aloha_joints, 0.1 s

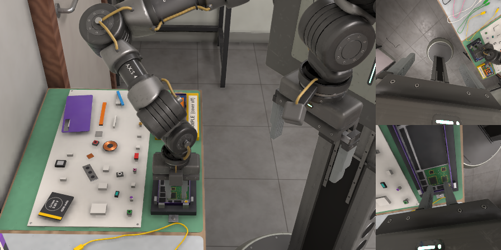R joints 73 30 -113 116 -67 -27 124, 369 -204 42, 0 0 -100, -77 64 0, 26. L joints 129 21 -93 129 -74 35 -157, 368 121 445, 0 0 -100, 0 -100 0, 110. Torso joints 865. Base. Camera 840 398 957, -48 -57 -67, -77 63 1
[2.246, 0.367, -1.622, 2.260, -1.290, 0.604, -2.748, 1.00, 1.270, 0.516, -1.972, 2.025, -1.174, -0.474, 2.156, 0.24, 0.865, 0.000, 0.000, 0.000]

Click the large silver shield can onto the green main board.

[2.246, 0.363, -1.622, 2.259, -1.289, 0.603, -2.745, 1.00, 1.300, 0.611, -1.987, 2.057, -1.149, -0.459, 2.085, 0.26, 0.866, 0.000, 0.000, 0.000]
